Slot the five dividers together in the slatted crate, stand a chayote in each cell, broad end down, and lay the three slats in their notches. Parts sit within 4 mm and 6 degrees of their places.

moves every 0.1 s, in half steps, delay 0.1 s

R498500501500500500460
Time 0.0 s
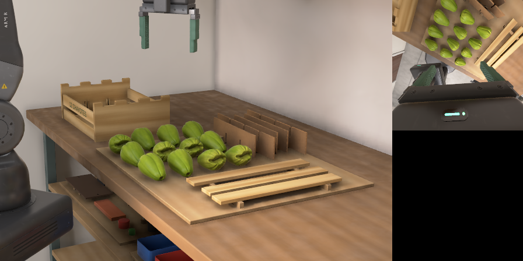C516 R484560620500600500591500458110e397486593

R512510509500494500460
R530528522500486500460
R555550538500478500460
R572568550500470500460
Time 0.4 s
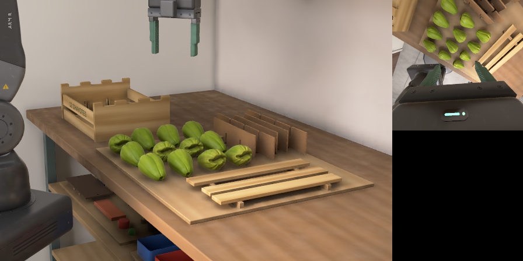C516 R489564623500600500594500465074e400487595

R585574558500464500460
R589574560502464499474
R592570563502464499500
R593566564500462497500
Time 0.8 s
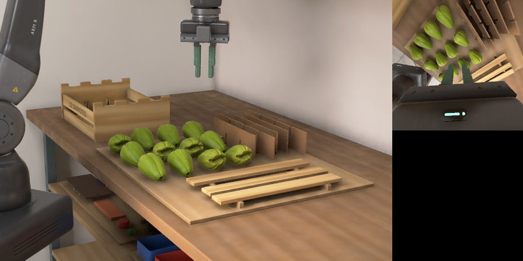C516 R507579635499600500599501489020e421492607

R597558566500462497500
R601550568502462499500
R602544570502462499500
R602540570502462499500
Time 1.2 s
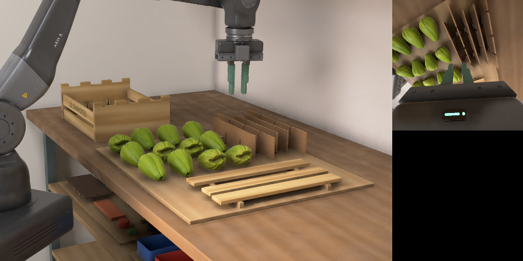C516 R529592650499600500598501518020e442505619

R601538568500462497500
R595540563500464497500
R570544547502474499500
R537544525502488499500
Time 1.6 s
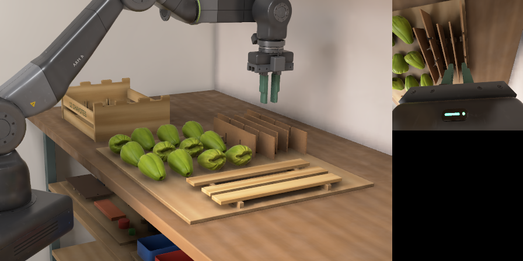C516 R550601664499600500590501543020e462525632

R513528507
hold
R497500500
hold
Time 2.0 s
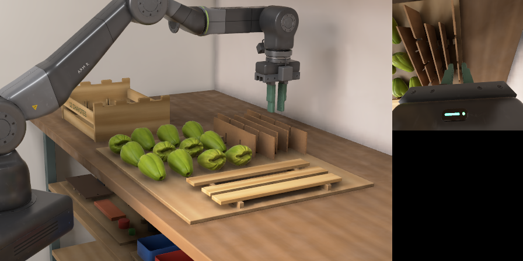C516 R553606666500600500589500546020e467533635

hold
R499498498
hold
R498496497
hold
R496496498
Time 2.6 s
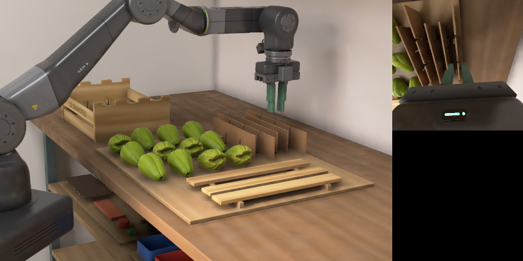C516 R553606666500600500589500546020e467533635

hold
hold
R497518500
R498538501
R498546501
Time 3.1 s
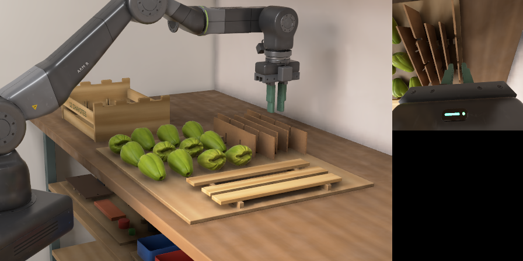C516 R553608666500600500589500546020e467533635

R497542500
R496532498
R497520500500500500480
R499508498
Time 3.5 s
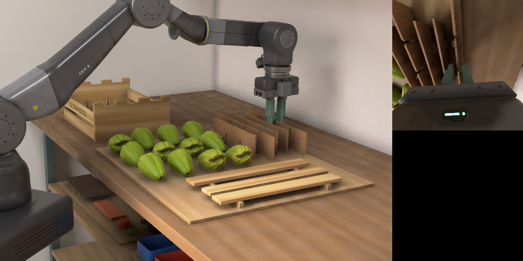C516 R553617666500600500589500546020e468535636

hold
hold
R497498500
hold
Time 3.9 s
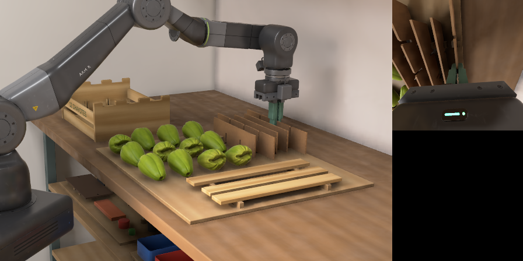C516 R553618666500600500589500546003e468536636

R497492500
R497466500
R497434500
R493400501
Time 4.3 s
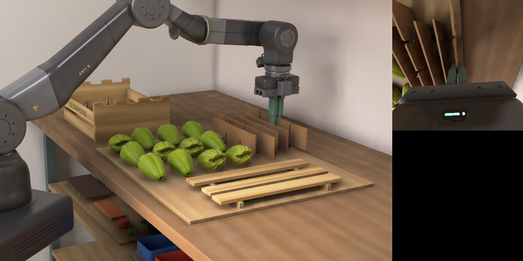C516 R553614666500600500589500546003e468535635

R481382505
R448396521500496500500
R411428536500494500500
R386462546500492500500
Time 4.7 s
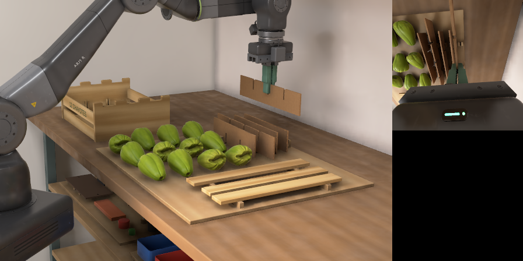C516 R546593669500600500588500547003e462527634

R376486549500490500500
R374500550500490500500
R374500553500492500500
R374500553501490502500
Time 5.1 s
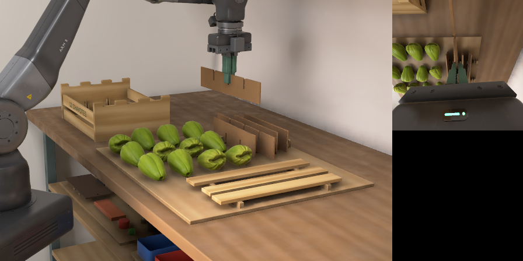C516 R520590680501600500585499553003e443512634

R372498551501490502500
R374500550500492500500
R374500550500492500500
R372500551500490503500
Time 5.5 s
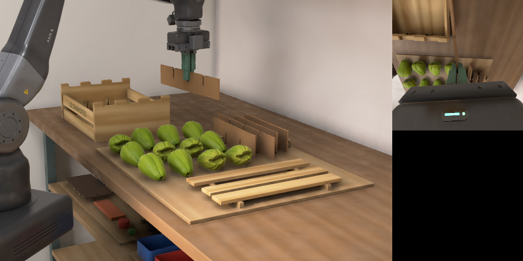C516 R493591691501600500581499558003e427503634

R374498550500490503500
R383500548500492500500
R394500542500492500500
R421500531501494502500
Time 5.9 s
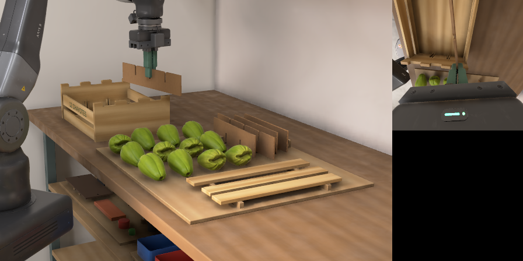C516 R467591702501600500577500564003e414499634

R449498519501496502500
R478498507
hold
hold
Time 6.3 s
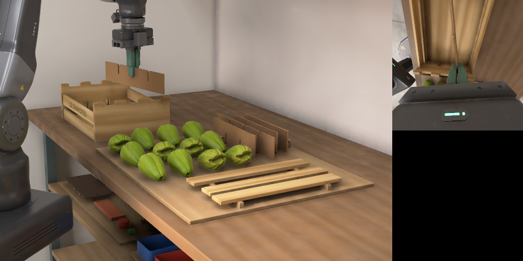C516 R457591706500600500575500566003e409498635

hold
R481498530
R463498559500502500500
R459500568
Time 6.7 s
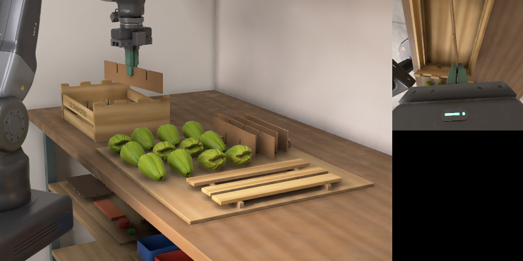C516 R455591710500600500575500566003e409498636

R466502554
R479508534
R489518516
R497522502
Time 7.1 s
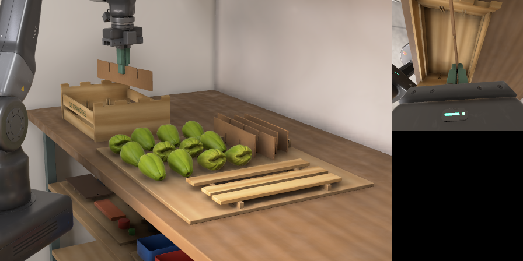C516 R449592721500600500576500565003e407502644

R499526498
R499530498502502499500
R499534498502506499500
R500532497500514500500
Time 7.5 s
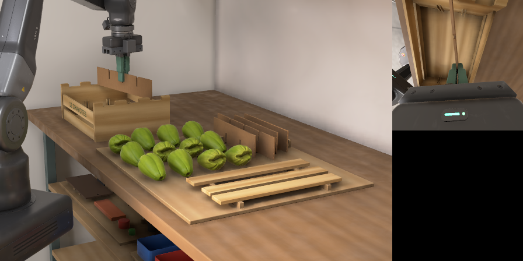C516 R448599721500600500577500564003e407503646

R502526499500522500500
R500526500500526500500
R499528498500526500500
R499530498500516500500
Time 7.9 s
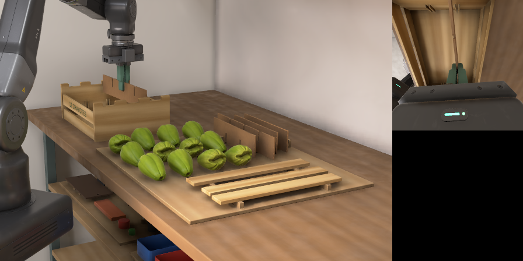C516 R449605721500600500586500551003e408505648

R500532500
R499538498500502500500
R499544498
R499546498
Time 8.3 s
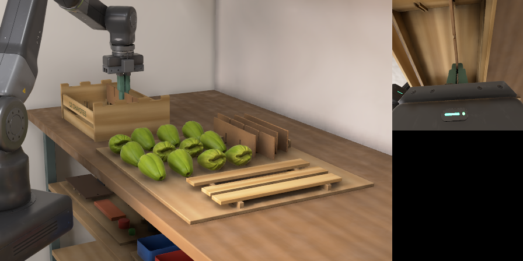C516 R449613721500600500589500546003e409507651

R499540498
R499526498
hold
hold
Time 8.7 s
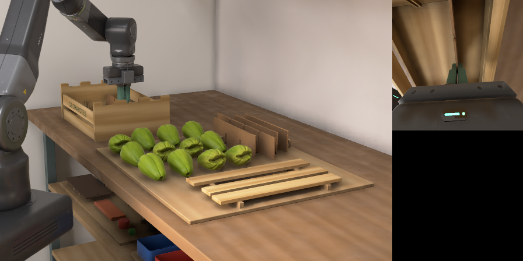C516 R449620721500600500589500546003e410510654

R499498498
hold
hold
hold
R499498498500500500517
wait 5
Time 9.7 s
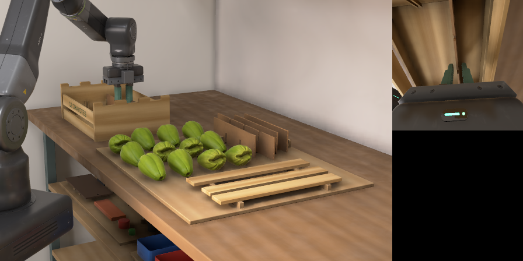C516 R449620721500600500589500546020e410510654

R502488499
R500460497
R504428495
R513400487
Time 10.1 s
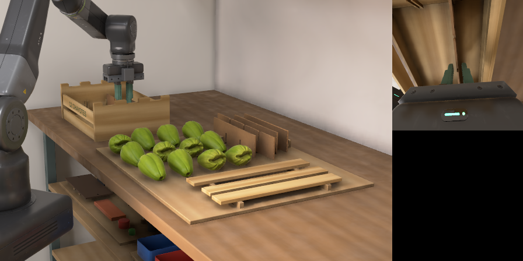C516 R449616721500600500589500546020e410508652

R535398470
R567432443
R594470425
R605494416
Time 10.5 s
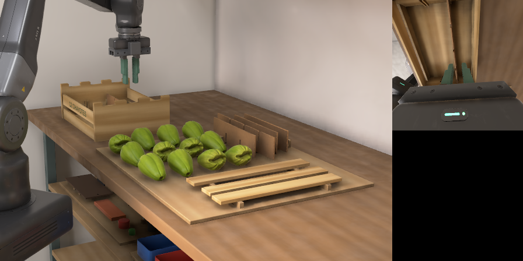C516 R456598715500600500589500546020e410502643

R605500413
R605502413
R605504413
R605504413
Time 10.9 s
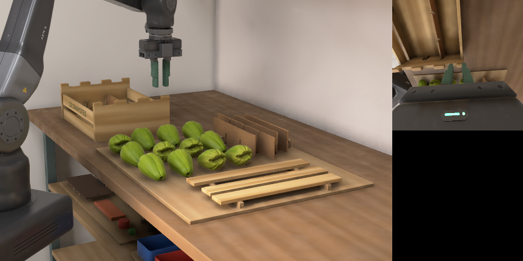C516 R479597697500600500589500546020e420501636

R605504413
R603504415
R603504415
R603502415499502498500
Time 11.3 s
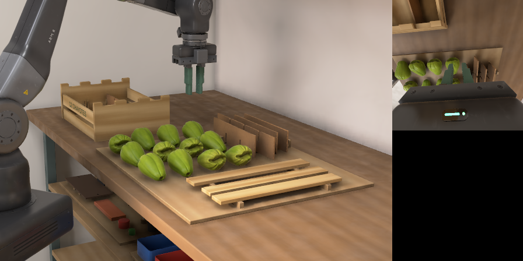C516 R502598678500600500589500546020e431503631

R602504416
R597512420
R581520432
R548530458
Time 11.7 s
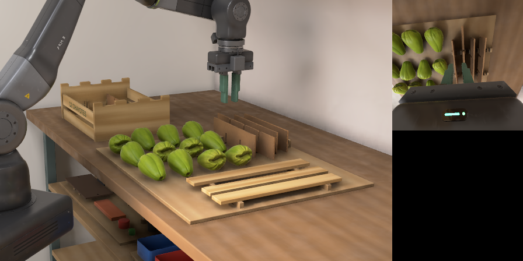C516 R525600660500600500589500546020e445509627

R519532482
R502518496
hold
R497498500502500499500
